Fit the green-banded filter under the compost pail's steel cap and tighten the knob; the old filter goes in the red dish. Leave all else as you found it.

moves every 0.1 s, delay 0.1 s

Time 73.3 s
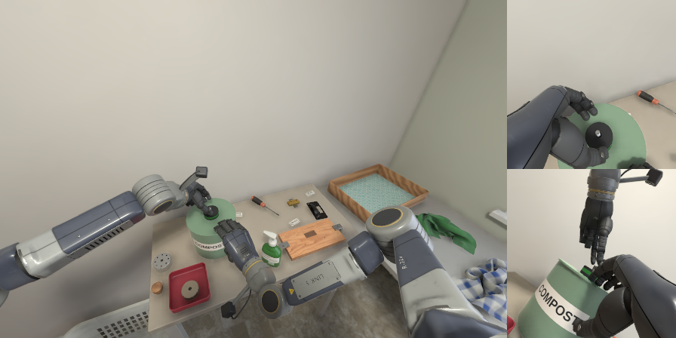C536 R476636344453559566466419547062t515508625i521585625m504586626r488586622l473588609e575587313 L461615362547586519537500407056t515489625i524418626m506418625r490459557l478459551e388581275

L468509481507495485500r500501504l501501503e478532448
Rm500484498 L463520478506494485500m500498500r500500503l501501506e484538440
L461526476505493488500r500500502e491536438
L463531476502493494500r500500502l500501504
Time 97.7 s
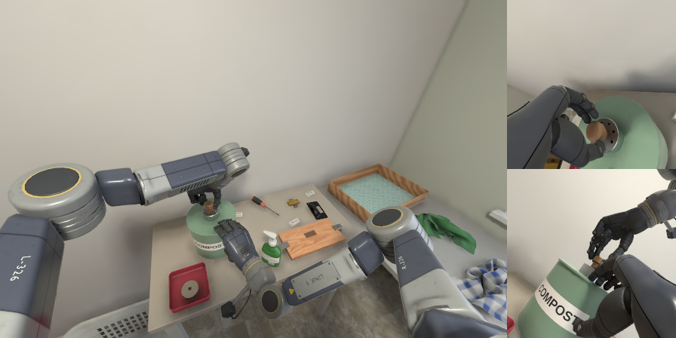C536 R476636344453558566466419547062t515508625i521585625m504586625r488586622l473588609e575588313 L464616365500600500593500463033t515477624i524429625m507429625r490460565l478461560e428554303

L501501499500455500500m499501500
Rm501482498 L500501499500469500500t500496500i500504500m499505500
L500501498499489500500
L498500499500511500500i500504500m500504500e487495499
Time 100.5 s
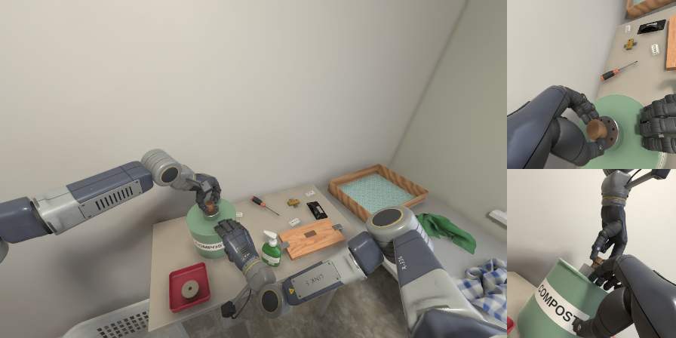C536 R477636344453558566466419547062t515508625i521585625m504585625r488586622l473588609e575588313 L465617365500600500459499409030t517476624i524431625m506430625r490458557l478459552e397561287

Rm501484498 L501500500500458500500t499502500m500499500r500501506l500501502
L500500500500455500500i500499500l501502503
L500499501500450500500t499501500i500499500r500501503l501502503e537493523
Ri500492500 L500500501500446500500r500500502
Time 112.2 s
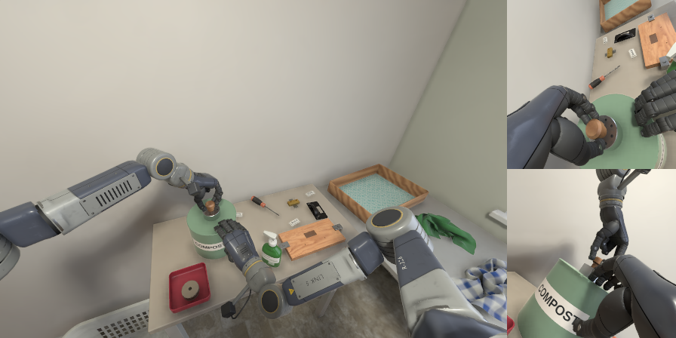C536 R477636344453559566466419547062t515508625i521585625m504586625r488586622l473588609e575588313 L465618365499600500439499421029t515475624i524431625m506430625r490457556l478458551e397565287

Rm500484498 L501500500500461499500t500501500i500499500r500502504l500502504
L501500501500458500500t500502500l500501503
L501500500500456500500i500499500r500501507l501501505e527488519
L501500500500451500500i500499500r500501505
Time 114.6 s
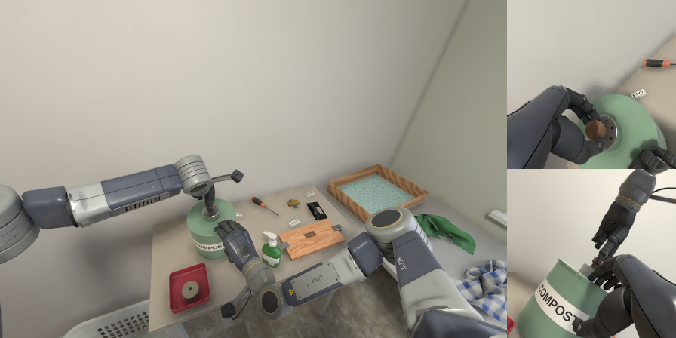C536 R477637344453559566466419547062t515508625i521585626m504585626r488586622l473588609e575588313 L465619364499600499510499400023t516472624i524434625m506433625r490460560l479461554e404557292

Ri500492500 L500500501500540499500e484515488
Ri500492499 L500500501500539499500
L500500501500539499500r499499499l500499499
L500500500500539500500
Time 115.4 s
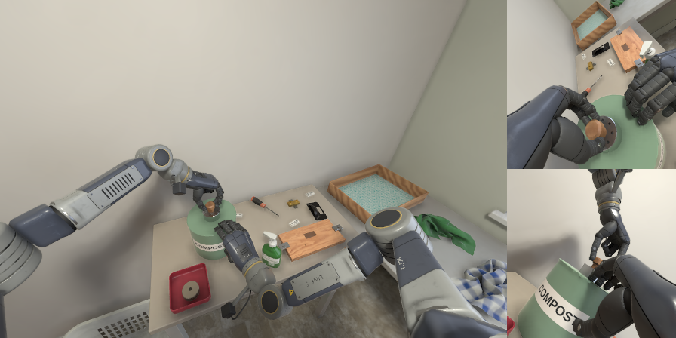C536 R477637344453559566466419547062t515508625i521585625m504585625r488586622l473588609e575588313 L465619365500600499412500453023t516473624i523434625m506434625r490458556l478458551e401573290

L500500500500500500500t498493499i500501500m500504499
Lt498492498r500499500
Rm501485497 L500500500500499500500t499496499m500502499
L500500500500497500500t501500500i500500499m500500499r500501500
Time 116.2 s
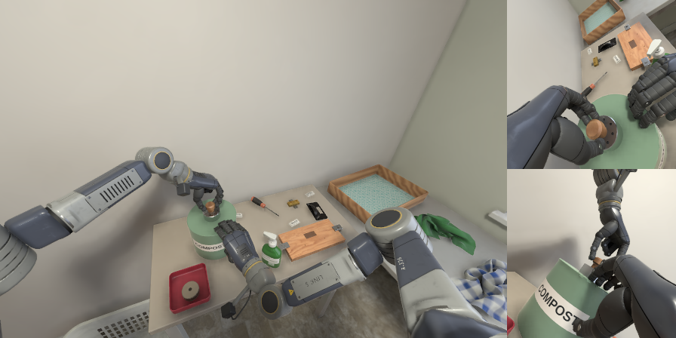C536 R477637344453559566466419547062t515508625i521585625m504585625r488586622l473588609e575588313 L465619365499600500423499436028t516475624i524432625m506432625r490458556l478458551e398571288

L500500500500461500500t500501500m500498500r500501502l500501501e502479502
L501499500500460499500t500501500r500501504l500501503
Rm500485498 L502500500500459499500i500499501l500501503
L501501500500457500500r500501506l501501506
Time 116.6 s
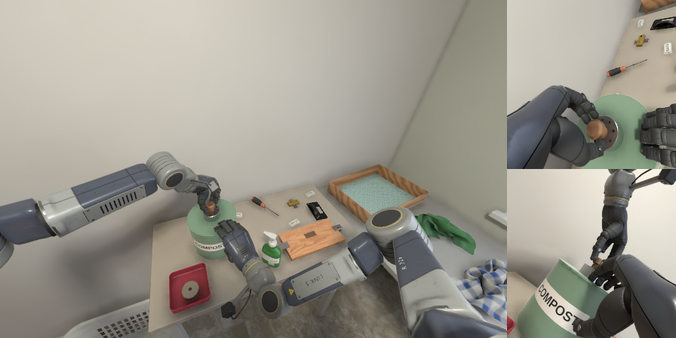C536 R477637344453559566466419547062t515508625i521585625m504585625r488586622l473588609e575588313 L465618364500600499479499402032t515477624i524430625m506429625r490459559l478459553e400560289

Ri500493500 L500500500500452501500r500501505e531490521
L500500500500447501500r500501505l501501504
R501510499 L500499501500445500500r500500502e547497525
L501500500500444500500r500500502
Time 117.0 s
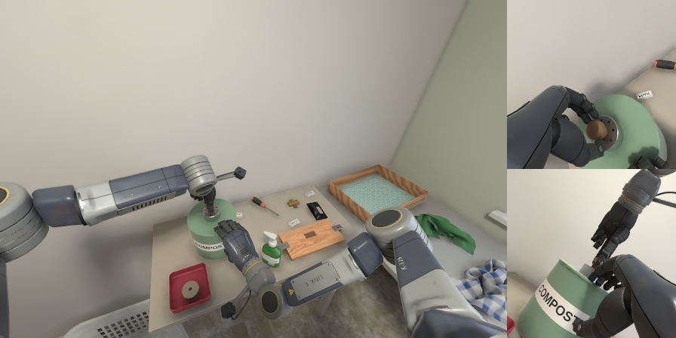C536 R477637344453559566466419547062t515508625i521585625m504585625r488586622l473588609e575588313 L465618365500600500541500409033t515477624i524429626m506429625r490460564l479461558e411557297

L501500500500444501500r500500501
L501501499499445500500e555510515
L500501498499448500500
L500500499500453500500
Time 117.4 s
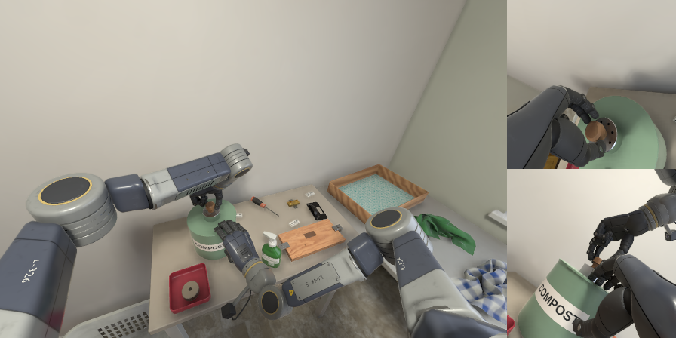C536 R477637344453559566466419547062t515508625i521586625m504586625r488586622l473588609e575588313 L465618365500600500595500469033t515478624i524429626m506429625r490460566l479461559e433560305

L500501499500466500500t500495500i500506500m500505500
hold
R499509499 L498500499500506500500m500505500
Rm500484499 L499500500500525500500t500497499i500502499m500501499e472493498
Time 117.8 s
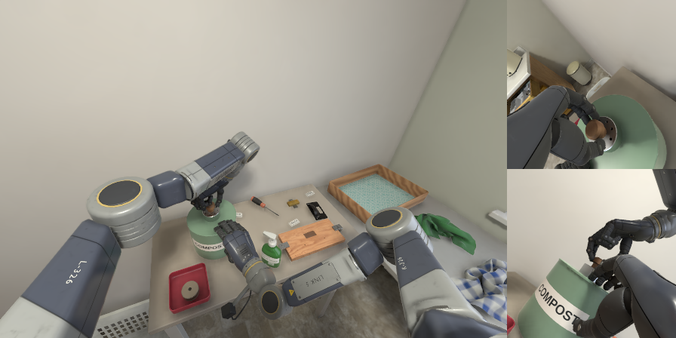C536 R476637344453558566466419547062t515508625i521586625m504586625r488586622l473588609e575588313 L465618365500600500599500516026t516474624i524433626m506433626r490460566l479461559e446563306

Ri500492500 L499500500500539500500t500492498i499505498m500503498r500499498l500500499
L499500500500549500500t500489497i499506498m500504498r500500497l500500497e453487493
Ri500492499m500484498 L499500500499554500500t500491498i499505499l501500497
L499500499499555500500t500490498r500500497
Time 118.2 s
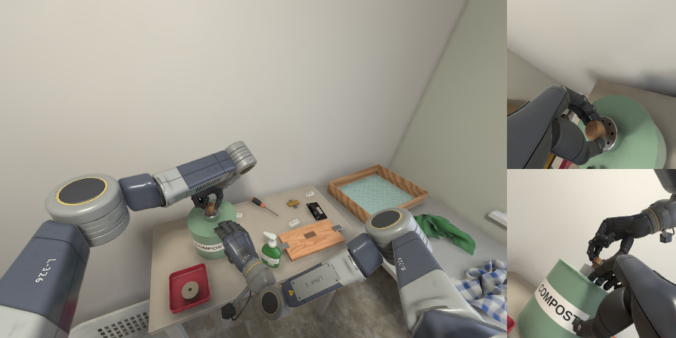C536 R476637344453559566466419547062t515508625i521586625m504586626r488586622l473588609e575588313 L465619365499600500590500455024t516473624i524435625m506434625r490460564l479461557e426559303

L499500499500555499500t501488497i499505499m500504499r500500497l501499498e449495480
Ri500491500 L499500500500555499500r500500497l500500498
L499500500500553499500t500487496i499508498m500506498r500500497l500500498e456502475
L499500500500548499500t500487497r500500497l500500498e466502478
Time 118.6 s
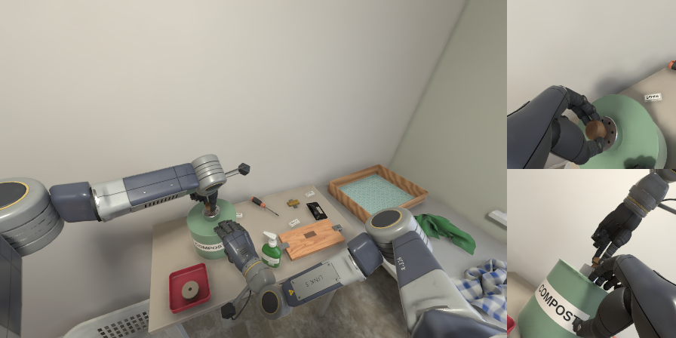C536 R476637344453559566466419547062t515508625i521585625m504586625r488586622l473588609e575588313 L465619365499600499537500407023t516473624i524435625m506434625r490460561l479460555e410557296

L499500500500545499500l500499498e475504482
L500500500500542499500
Rm501483498 L500500501500538499500t500488497i499507498r499499498l500499499
L500500501500525499500t500489497l500499499
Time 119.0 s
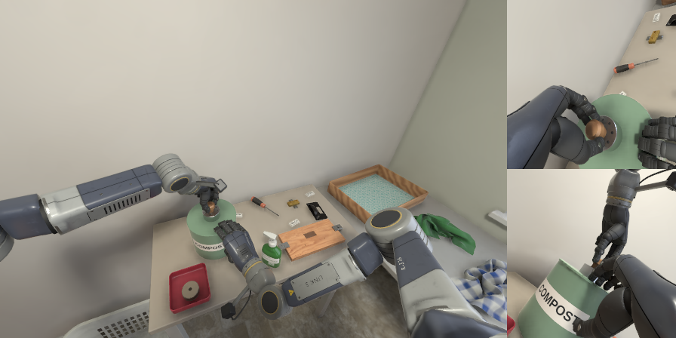C536 R476637344453559566466419547062t515508625i521585625m504586625r488586622l473588609e575588313 L465619364499600500463499407023t516472624i524435625m506434625r491460558l479460552e397562287

Li499506499m500505499l500499499
Lt500489497i499505499m500504499r500498499l500499499
Lt500490498
Ri500492501 Lt500492498i499504499m500503499
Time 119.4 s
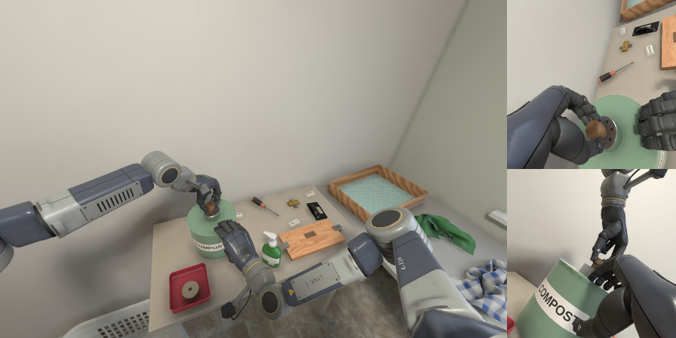C536 R477637344453559566466419547062t515508625i521585625m504586625r488586622l473588609e575588313 L465618365500600500449500414023t515473624i524435626m506434625r490458556l478458551e397564287

Rm500483497 L500500500500499500500t500496499i500502499m500501499r500501500
Ri499492500 L500500500500496500500t500501500i500499500m500499500
L500500500500484500500t500502500i500498500m500498500e504487503
L500500500500471500500t500503500i500497500m500497500
L500500500500461500500t500503500i500496500m500496500e515493512
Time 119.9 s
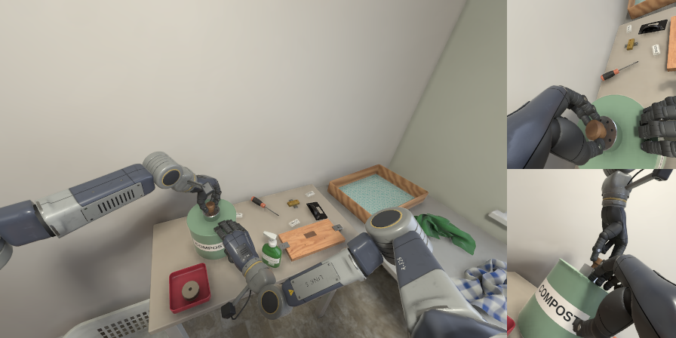C536 R477637344453559566466419547062t515508625i521585626m504586625r488586622l473588609e575588313 L465618365500600500459500409026t515475624i524434626m506433625r490459556l478458551e397561287

L501500500500455500500m500498500
L501500500500451500500i500497500m500499500r500500503l501502502
Ri500492500 L500500501500448501500m500499500r500501504l500501503e541495525
L500500501500447501500r500499505l500502506
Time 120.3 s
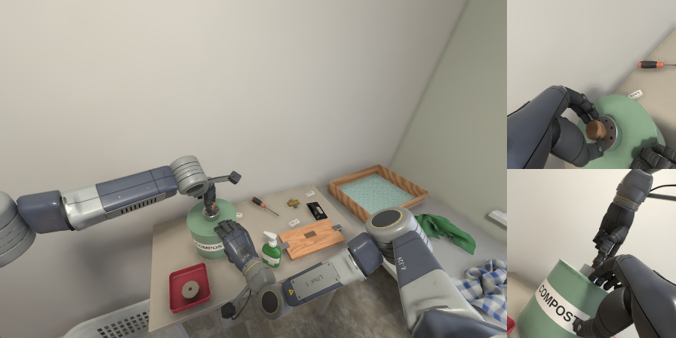C536 R477637344453559566466419547062t515508625i521585626m504585625r488586622l473588609e575588313 L465619365500600500522500402033t515477624i524430625m506430625r490459557l478459551e406559294

L501500500500446501500r500501505l500500504e552500523
L501500499499446500500r500501504l500500502e553502519
L501500499499447500500r500501503l500500502
L501501499500451500500r500500502
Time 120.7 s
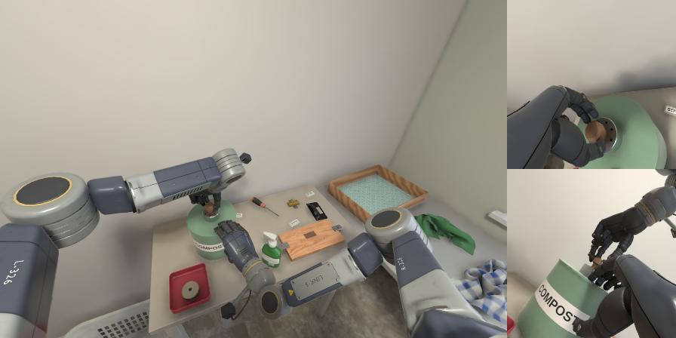C536 R476637344453559566466419547062t515508625i521585626m504585625r488586622l473588609e575588313 L465619365500600500586500448034t515478624i524429625m506429625r490460563l478460557e427559303

L500501499500458501500r500500502e546509506
L499501498499472501500l501500501
L500500499500488500500
Ll501500501
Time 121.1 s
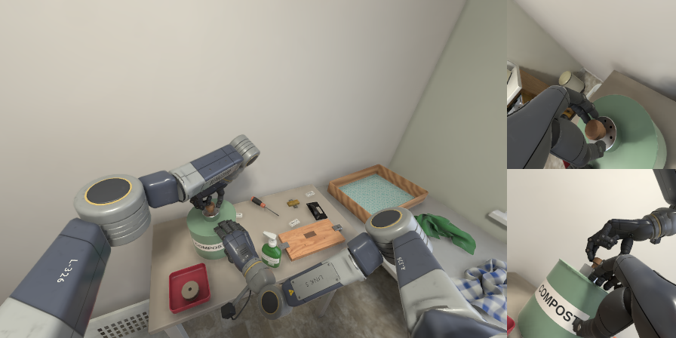C536 R476637344452558566466419547062t515508625i521585626m504585625r488586622l473588609e575588313 L465619365500600499600501509034t515478624i524429625m506429625r490460566l478460559e445562306

Ll500501501
Lt500499500i500501500
Ri500492499 L499500500500498500500t500491500i500510500m500509500
L499500500500496500500t500488500i500512500m500511500
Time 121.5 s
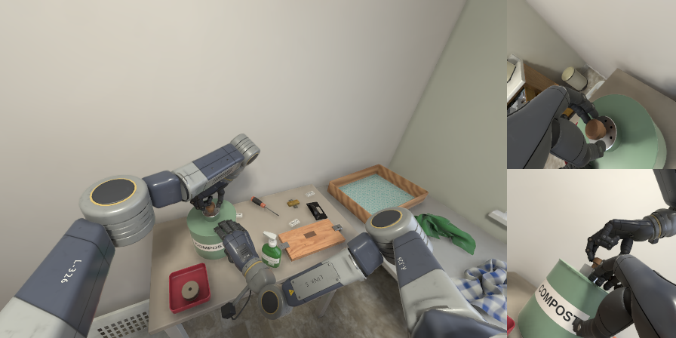C536 R476637344453559566466419547062t515508625i521585626m504585625r488586622l473588609e575588313 L465618365500600500600500510033t515477624i524429625m506429625r490460566l478461560e446563306

L500500499500495500500t500495500i500503500m500505500
L500500499500496500500t501490497i499503498m500503498r500499499l501500499
Ri500493500m501484497 L500501500500506500500t503477492i498509496m500508495r500500497l501500497
L499500500500520500500t504467486i497516494m499514493
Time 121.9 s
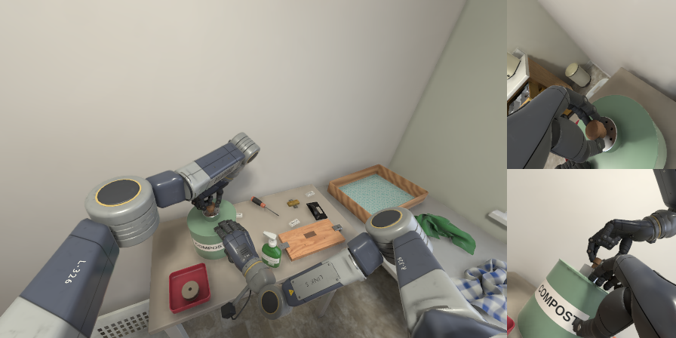C536 R476637344453558566466419547061t515508625i521585625m504585625r488586622l473588609e575588313 L465618365500600500599500516024t515473625i524434626m506433626r490460566l479461559e448563306

L498499500500529500500t503470487m499515493r500500497l501500497e469492498
L498499500500531500500t503469487i497518494m500517493r500500497l501499497
L498499500500523500500r500500497
R500509499 Lm500516494r500500497l500500498
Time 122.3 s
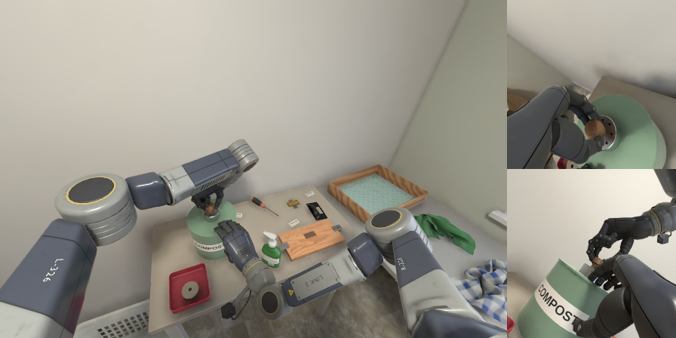C536 R476637344453559566466419547062t515508625i521585625m504585625r488586622l473588609e575588313 L465619365499600500597501474021t516471624i524435625m506434625r490460561l480461555e434561305

Ri499493501 L499499500500502500500r500500497l500500498
Rm500484498
hold
L499499500500507500500r499499498l500499499
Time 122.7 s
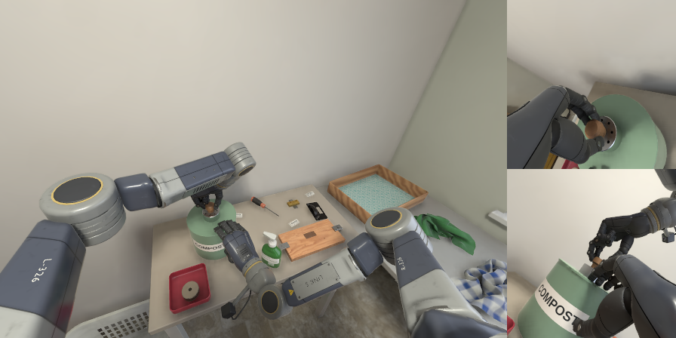C536 R476637344453559566466419547062t515508625i521585626m504586625r488586622l473588609e575588313 L465619365499600500595500470021t516471624i524435625m506434625r491460558l479460553e433560305

R500509499 L499499500500517500500e484494496
L499499500500523499500
Ri500492499 L499499500500524499500r500498499l500499499
Rm500483497 L499499499500518500500
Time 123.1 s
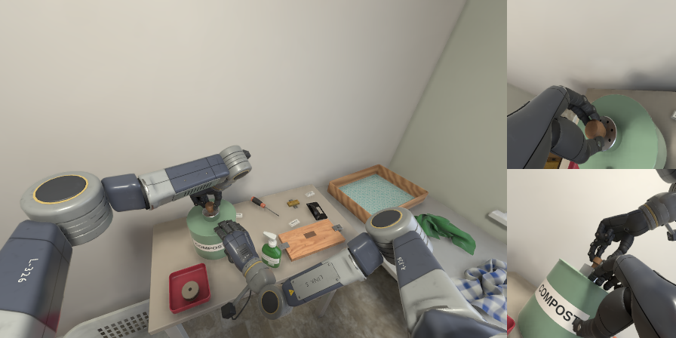C536 R476637344453559566465419547062t515508625i521586626m504586625r488586622l473588609e575588313 L465619365500600500587500450021t516471624i524435625m506434625r490459557l479459552e427559303

L500499500500508500500
hold
hold
L500499500500501500500
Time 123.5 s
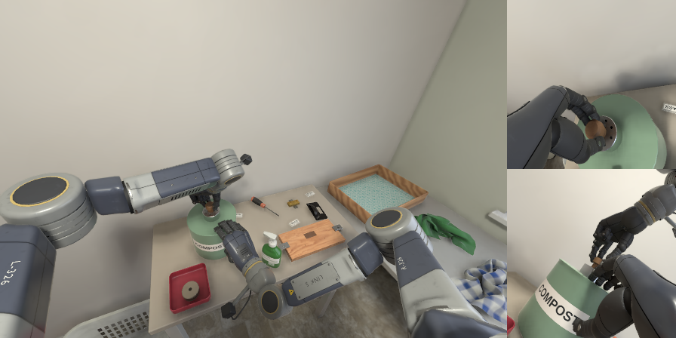C536 R477637344453559566465419547062t515508625i521585625m504586625r488586622l473588609e575588313 L465619365500600500577500437021t516471624i524435625m506435625r490458556l478459551e423558302

L499499500500509500500e492497497
L499499500500518500500t501468487i498516495r500499499
Ri500492500 L499499499500521500500
L499499499500520500500e481496491
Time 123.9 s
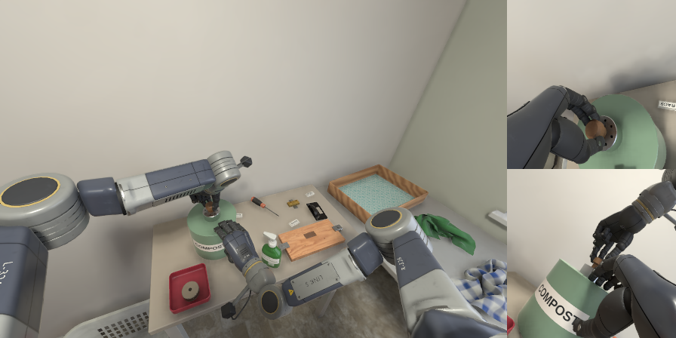C536 R476637344453559566465419547062t515508625i521585625m504586625r488586622l473588609e575588313 L465619365500600499568500427021t517471624i524435625m506435625r490458556l478459551e419558301

L500499500500513500500
L500499500500505500500
Lt499468486
hold
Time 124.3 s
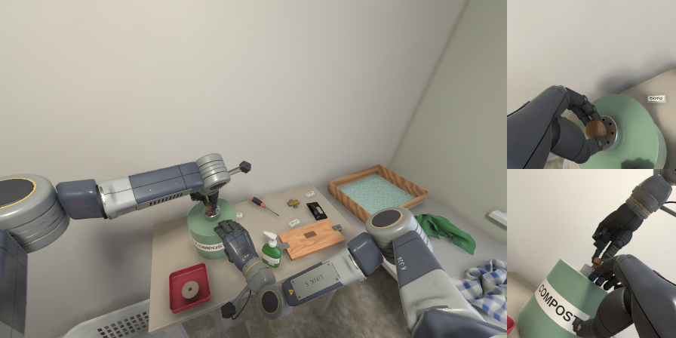C536 R476637344453559566465419547062t515508625i521585625m504586625r488586622l473588609e575588313 L465619365500600499553500415021t517471624i525435625m506435625r490457556l478459551e415556298

Rm500483497
hold
L499499500500504500500
L499500500500512500500
L499499500500517500500
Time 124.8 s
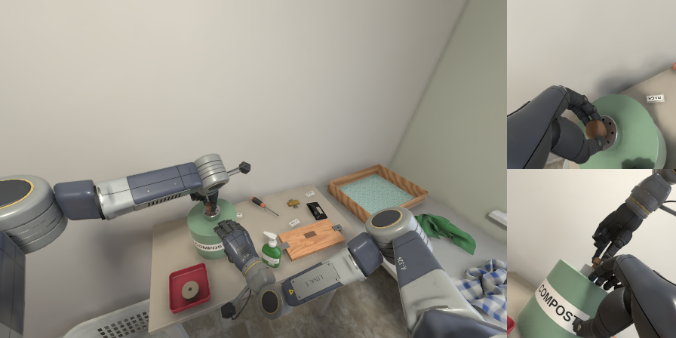C536 R476637344453559566465419547062t515508625i521585625m504586625r488586622l473588609e575588313 L465619365500600499549500413021t517471624i525435625m506435625r490457556l478459551e414556298

L499499500500519500500t498468487m500514494
L500499500500515500500e488499493
Ri499492501 L500499500500508499500
Lt496468486
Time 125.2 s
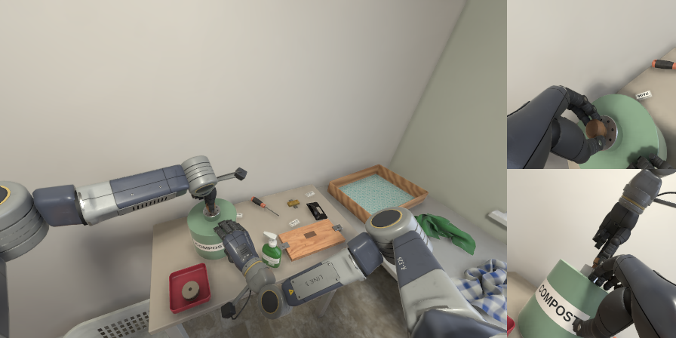C536 R476637344453559566465419547062t515508625i521585625m504585625r488586622l473588609e575588313 L465619365500600500528500404021t518471624i524435625m506435625r490457556l478459551e408557295

hold
hold
L500499500500506500500
Ri500491500 L500499500500512500500
